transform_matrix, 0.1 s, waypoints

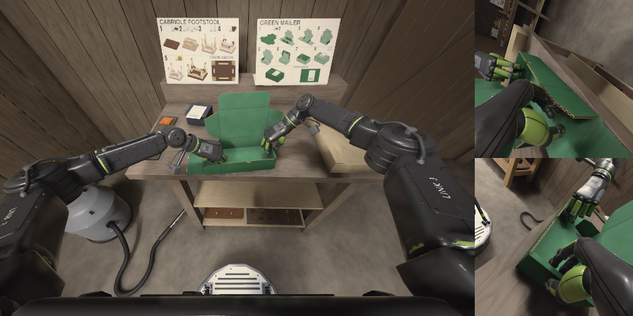R 574 -149 914, 1 0 -100, -21 98 0, 3, tips 16 39 123, 23 57 124, 1 55 123, -10 41 57, -22 41 51. L 539 89 889, 41 -6 -91, 15 99 0, 16, tips 15 -31 125, 24 -62 125, 6 -62 125, -10 -40 67, -22 -39 60. Base. Head 0 49. Camera 103 0 1409, 66 0 -75, 0 -100 0
right matrix: -0.977 -0.211 0.007 0.574 -0.211 0.977 -0.002 -0.149 -0.007 -0.004 -1.000 0.914; gripper: 0.003; thumb: 0.016 0.039 0.123; index: 0.023 0.057 0.124; middle: 0.001 0.055 0.123; ring: -0.010 0.041 0.057; little: -0.022 0.041 0.051
left matrix: -0.899 0.148 0.411 0.539 0.134 0.989 -0.061 0.089 -0.416 0.000 -0.909 0.889; gripper: 0.016; thumb: 0.015 -0.031 0.125; index: 0.024 -0.062 0.125; middle: 0.006 -0.062 0.125; ring: -0.010 -0.040 0.067; little: -0.022 -0.039 0.060
base: 0.000 0.000 0.000
head: -0.002 0.851

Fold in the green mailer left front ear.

right matrix: -1.000 -0.005 0.007 0.522 -0.005 1.000 -0.001 -0.144 -0.007 -0.001 -1.000 0.915; gripper: 0.000; thumb: 0.019 0.074 0.103; index: 0.019 0.038 0.116; middle: 0.005 0.041 0.115; ring: -0.011 0.042 0.056; little: -0.021 0.041 0.051
left matrix: -0.850 0.356 0.389 0.538 0.327 0.934 -0.141 0.096 -0.413 0.008 -0.911 0.889; index: 0.024 -0.063 0.126; little: -0.021 -0.039 0.058
base: 0.000 0.000 -0.001
head: 0.004 0.838
